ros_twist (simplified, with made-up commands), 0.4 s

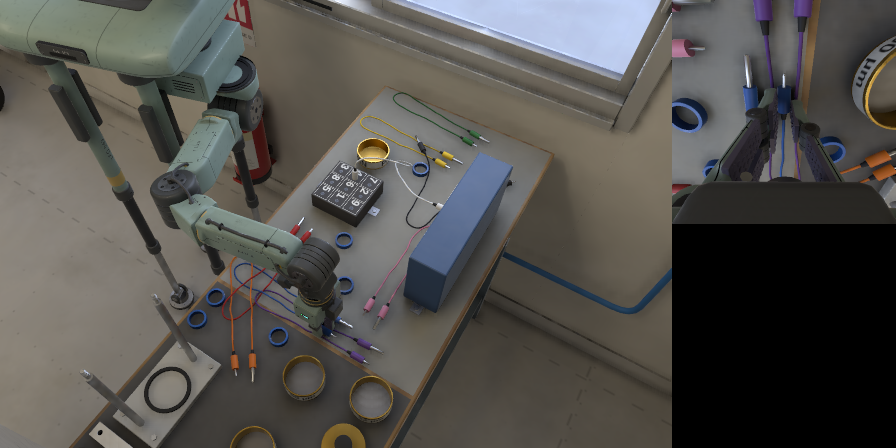R 604 -461 922, 0 0 -100, -24 -97 0, 13. Base. Camera 808 -895 1963, -20 54 -82, 95 31 -3

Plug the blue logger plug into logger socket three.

twist: {linear: {x: -0.013, y: 0.005, z: 0.206}, angular: {x: 0.00, y: 0.00, z: 0.00}}
gripper: {position: 0.000}
cmd_vel: {linear: {x: 0.000, y: 0.000}, angular: {z: 0.000}}
